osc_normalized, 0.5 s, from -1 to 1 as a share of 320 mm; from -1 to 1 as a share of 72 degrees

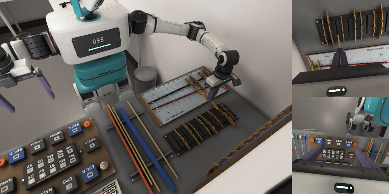R 270 -315 1052, 0 0 -100, 0 100 0, 128. L 488 440 874, 2 1 -100, 4 -100 -1, 3. Base. Camera 799 -117 1535, -56 30 -77, 47 88 1

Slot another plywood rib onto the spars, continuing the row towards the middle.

[0.000, 0.000, 0.000, 0.000, 0.000, 0.000, -1.00, -0.387, -0.042, -0.034, 0.000, 0.000, 0.000, 0.99, 0.000, 0.000, 0.000]
